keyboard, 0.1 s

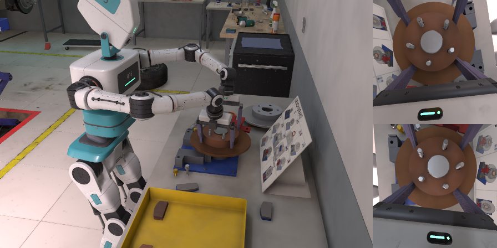R 137 794 1329, 10 96 27, 94 0 -35, 128. L 176 795 1452, -7 96 -29, -97 0 25, 128. Base. Camera 909, 0 47 88, 100 0 0

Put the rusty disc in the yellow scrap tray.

R> r2 L> r2 x2
